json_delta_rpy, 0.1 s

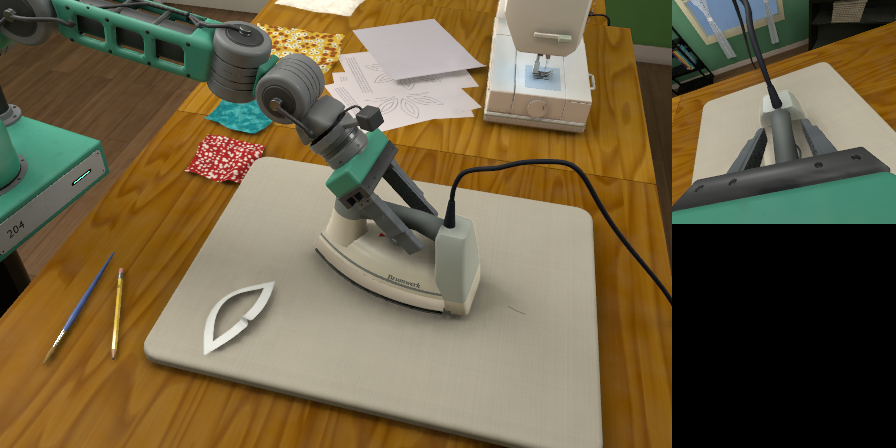R 857 100 127, 73 3 -68, 4 -100 0, 60. Camera 1036 -545 730, -32 67 -67, 90 43 0

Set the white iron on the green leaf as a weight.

{"arm": {"position": {"x": -3.2, "y": 0.0, "z": 4.6}}}
